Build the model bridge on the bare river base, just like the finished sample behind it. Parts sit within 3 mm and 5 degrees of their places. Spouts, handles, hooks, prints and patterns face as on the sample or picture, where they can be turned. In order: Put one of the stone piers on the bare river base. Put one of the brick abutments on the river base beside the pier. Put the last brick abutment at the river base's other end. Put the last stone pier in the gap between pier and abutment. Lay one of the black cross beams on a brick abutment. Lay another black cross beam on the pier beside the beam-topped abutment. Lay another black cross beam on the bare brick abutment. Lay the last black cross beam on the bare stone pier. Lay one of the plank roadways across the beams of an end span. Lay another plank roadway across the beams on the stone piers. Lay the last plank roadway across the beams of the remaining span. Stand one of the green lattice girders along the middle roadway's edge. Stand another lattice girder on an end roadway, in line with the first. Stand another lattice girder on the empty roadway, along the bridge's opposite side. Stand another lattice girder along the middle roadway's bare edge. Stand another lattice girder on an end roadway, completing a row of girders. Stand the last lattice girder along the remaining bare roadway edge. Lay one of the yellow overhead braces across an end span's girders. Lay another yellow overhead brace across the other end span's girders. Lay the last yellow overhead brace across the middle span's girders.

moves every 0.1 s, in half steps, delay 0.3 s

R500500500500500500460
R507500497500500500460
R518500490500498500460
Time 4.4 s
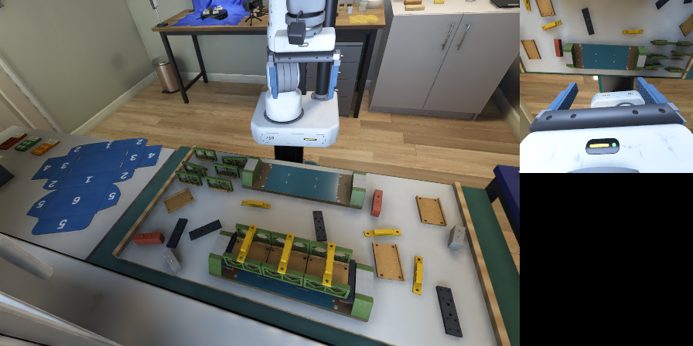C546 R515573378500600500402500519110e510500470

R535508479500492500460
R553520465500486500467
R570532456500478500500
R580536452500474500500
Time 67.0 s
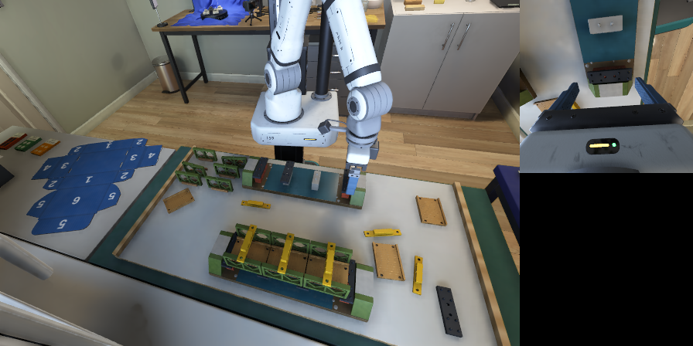C546 R551629364503600499530500595105e525510430

R539514400496498491500
R539514400496498491500
R540514397495498489500
R540514397495498489500
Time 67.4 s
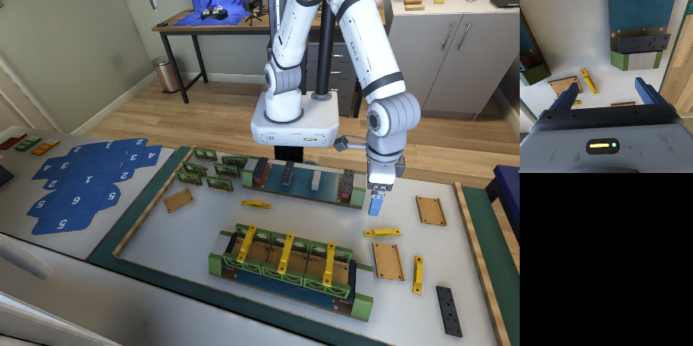C546 R558630346508600498530499595105e528517419

R539514400496500491500
R539516400496500491500
R540518399495498489500
R540520399494498490500
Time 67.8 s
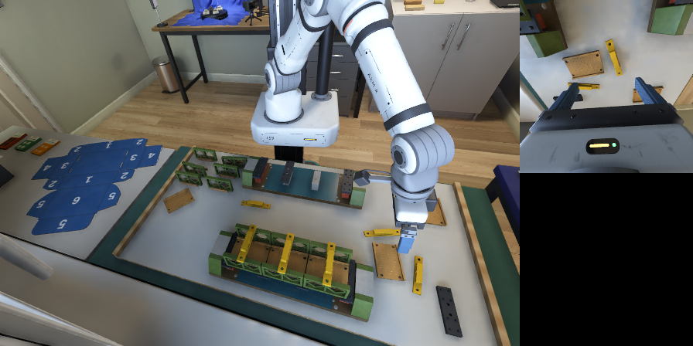C546 R567632324516599496528499596105e532530403

R536524405494498492500
R531528418497500493500
R523528441498500494500
R514524466
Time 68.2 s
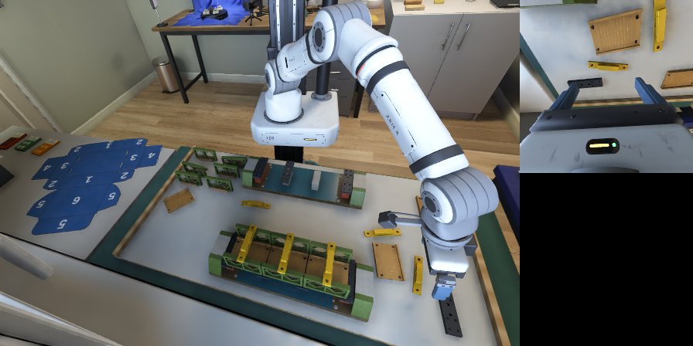C546 R575636302522597494527499596105e535548389

R505516485
R500508496499500498500
hold
hold
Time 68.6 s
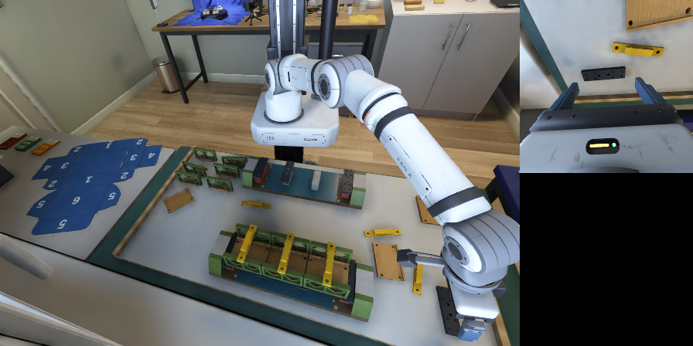C546 R581643288526596493527500596105e538570380

hold
hold
R502514499
R502528499
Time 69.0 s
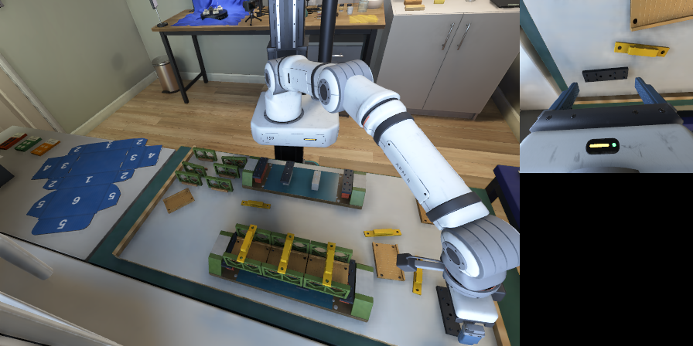C546 R581643288527596493527500596105e538570380

R500530500
R500520500
R500510500
hold
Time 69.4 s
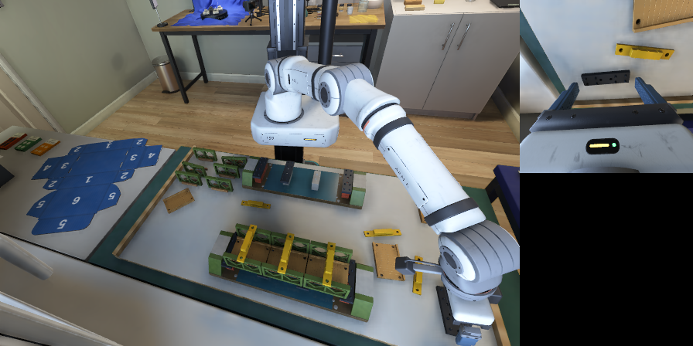C546 R581648288527596493527500596105e538572379

hold
hold
hold
R499500503500500500476
hold
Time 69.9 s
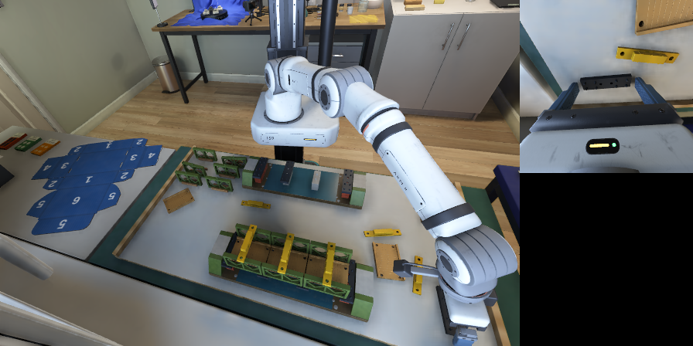C546 R581649288527596493527500596105e538573379

R500498500
hold
hold
hold
hold
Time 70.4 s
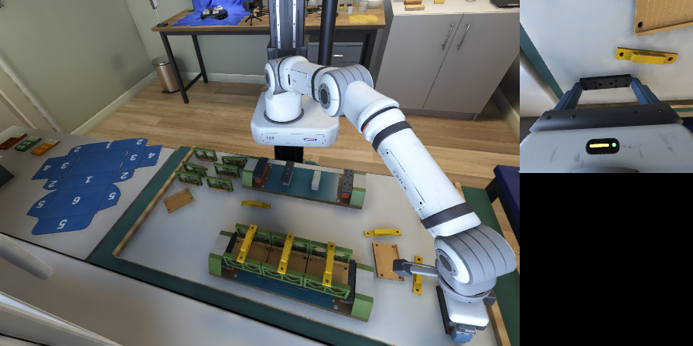C546 R581649288527596493527500596089e538572379

R500498500
R500494500
R499478503
R494462511
R481450532
R468446554
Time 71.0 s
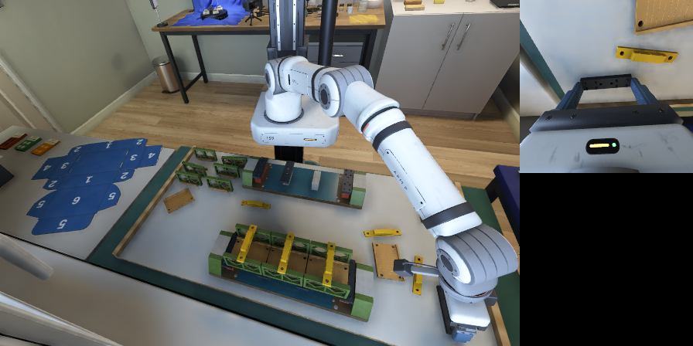C546 R581648288527596493527500596089e538572379

R457452574500502500500
R450464588
R447476596
R445484597
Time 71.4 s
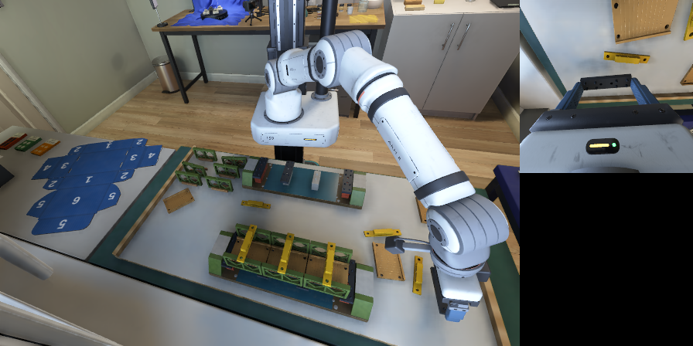C546 R574637298527596492527500596089e534550388

R445490597501502502500
R445492597
R445492597
R445492597
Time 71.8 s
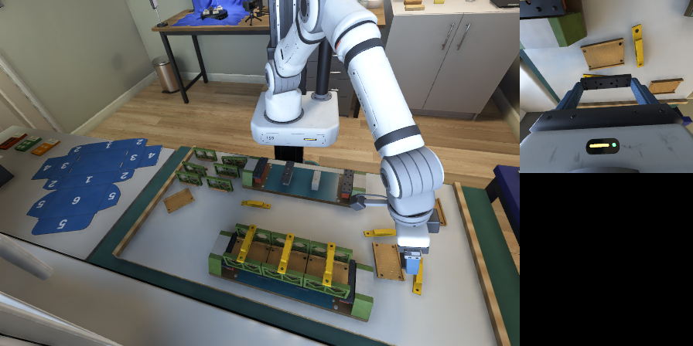C546 R562633319527596491528501596089e527529402

R445494597502502499500
R447494596
R446492594
R446494594503500501500
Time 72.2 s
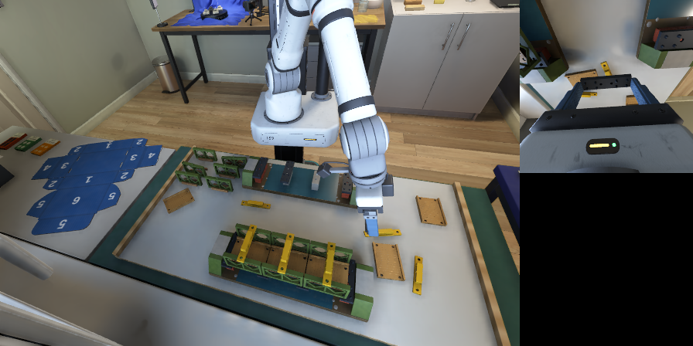C546 R552631337527596491529501596089e522519413

R445496597503502501500
R446498594
R451502585
R457508570
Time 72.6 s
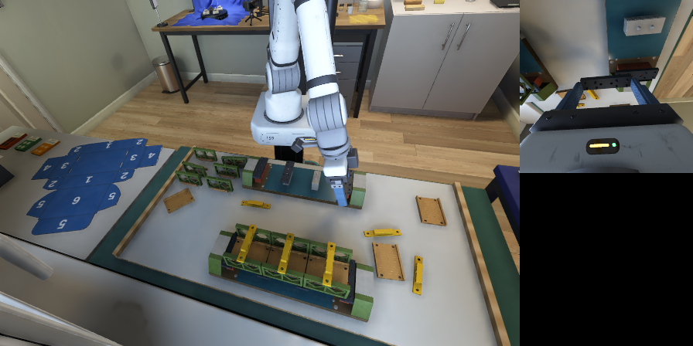C546 R540630358527596491530500595089e516510428

R473514544
R488516522
R496512506
hold
